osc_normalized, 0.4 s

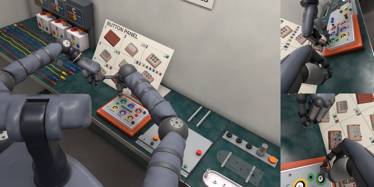R 617 201 925, 0 0 -100, 75 67 0, 2, tips 15 34 124, 16 58 125, 6 44 69, -10 41 61, -22 40 55. L 595 330 931, 5 -17 -98, -28 94 -18, 0, tips 15 -42 124, 18 -53 126, 6 -43 69, -10 -41 61, -21 -40 55. Camera -136 -293 1724, 67 34 -66, 51 -86 6

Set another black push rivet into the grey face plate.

[0.004, 0.003, -0.064, -0.009, -0.023, 0.000, 1.00, 0.000, 0.000, 0.000, 0.000, 0.000, 0.000, 0.000, 0.000, 0.000, 0.000, 0.000, 0.000, 0.000, 0.000, 0.000, 0.000, 0.000, 0.000, 0.000, 0.000, 0.000, 1.00, 0.000, 0.000, 0.000, 0.000, 0.000, 0.000, 0.000, 0.000, 0.000, 0.000, 0.000, 0.000, 0.000, 0.000, 0.000]
